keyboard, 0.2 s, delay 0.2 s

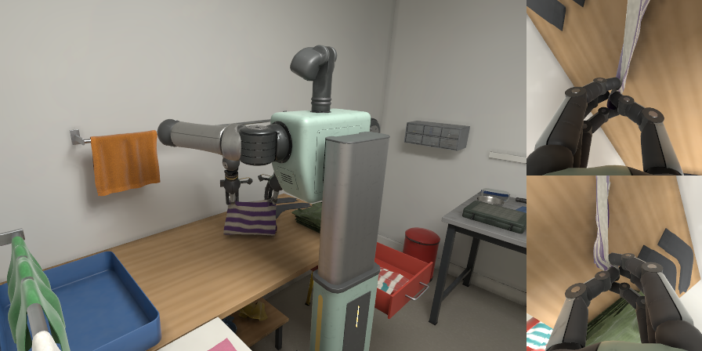R 40 576 1440, -26 93 25, -19 -30 93, 0, tips 0 -2 142, 23 1 144, 0 14 147, -23 -6 141. L -144 576 1414, -3 94 34, 11 34 -93, 0, tips 0 3 142, 23 -1 143, 0 -14 148, -23 5 140. Base. Camera 1550, 0 30 95, 100 -1 0

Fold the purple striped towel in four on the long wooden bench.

R> d2 f11 s19 k1 l1 L> d3 f11 s19 k1
